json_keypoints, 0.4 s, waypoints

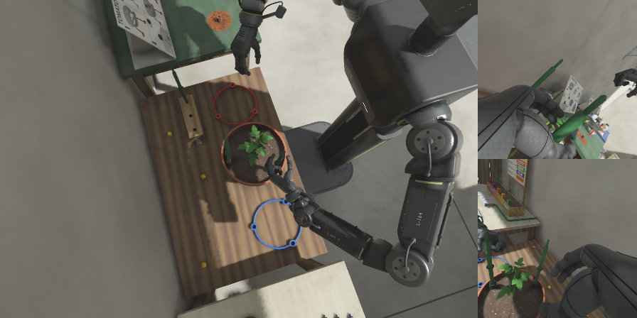R 393 -169 559, -20 33 -92, 86 51 0, 36, tips 12 15 104, 20 64 105, 5 64 105, -8 34 56, -18 33 50. L 370 92 402, -37 -93 0, -93 37 0, 36, tips 12 -15 105, 20 -64 105, 5 -63 105, -8 -34 56, -18 -33 50. Base. Camera 561 260 1267, -6 -23 -97, -96 29 -1
{"right": {"points": [417.0, -209.3, 670.0, 369.5, -183.5, 559.3, 417.3, -154.9, 559.5], "thumb": [12.3, 15.3, 104.3], "index": [19.8, 63.5, 105.1], "middle": [5.3, 63.7, 105.2], "ring": [-8.1, 34.0, 55.5], "little": [-18.0, 33.0, 49.9]}, "left": {"points": [413.8, 203.5, 401.6, 343.6, 102.2, 401.9, 395.6, 81.6, 401.8], "thumb": [12.2, -15.0, 104.8], "index": [20.3, -63.8, 105.3], "middle": [5.2, -63.3, 104.9], "ring": [-8.4, -33.9, 55.5], "little": [-18.1, -32.9, 50.2]}, "base": [0.0, 0.0, 0.000]}

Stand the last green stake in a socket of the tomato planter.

{"right": {"points": [434.7, -294.2, 619.0, 406.2, -229.5, 518.2, 460.4, -218.4, 525.4], "thumb": [12.4, 14.8, 104.4], "ring": [-8.2, 34.0, 55.6], "little": [-17.9, 33.0, 49.9]}, "left": {"points": [421.6, 276.6, 420.2, 370.6, 167.3, 395.4, 425.3, 156.6, 392.6], "thumb": [12.4, -14.5, 103.9], "index": [20.4, -63.9, 105.3], "middle": [5.1, -63.4, 104.9], "ring": [-8.4, -33.7, 55.5], "little": [-18.1, -32.7, 49.7]}, "base": [0.1, 0.2, 0.000]}
